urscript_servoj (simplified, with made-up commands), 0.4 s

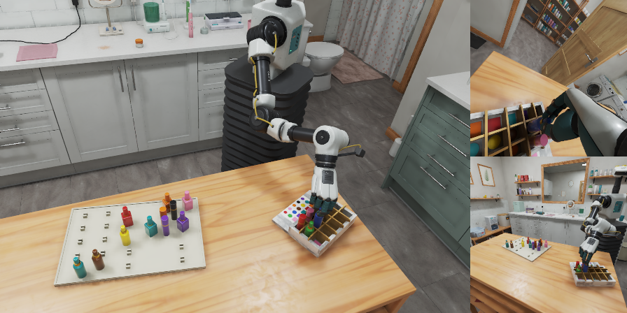R joints 32 37 77 3 -85 43, 511 -586 124, -3 -6 -100, 55 -83 3, 6, tips 15 35 125, 21 57 126, 4 57 126, -10 40 66, -22 39 59. Torso joints 386. Base. Camera 658 -1349 923, -41 65 -64, 82 57 6
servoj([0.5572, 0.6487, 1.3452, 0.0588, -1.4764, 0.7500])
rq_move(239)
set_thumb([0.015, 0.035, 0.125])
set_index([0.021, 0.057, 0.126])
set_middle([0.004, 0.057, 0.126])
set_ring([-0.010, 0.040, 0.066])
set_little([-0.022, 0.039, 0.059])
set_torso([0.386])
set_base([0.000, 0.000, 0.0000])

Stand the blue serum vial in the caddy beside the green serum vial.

servoj([0.5476, 0.6438, 1.3381, 0.0548, -1.4611, 0.7560])
rq_move(255)
set_thumb([0.016, 0.042, 0.123])
set_index([0.020, 0.054, 0.125])
set_middle([0.004, 0.054, 0.125])
set_ring([-0.010, 0.040, 0.065])
set_little([-0.021, 0.039, 0.059])
set_base([0.000, 0.000, 0.0003])
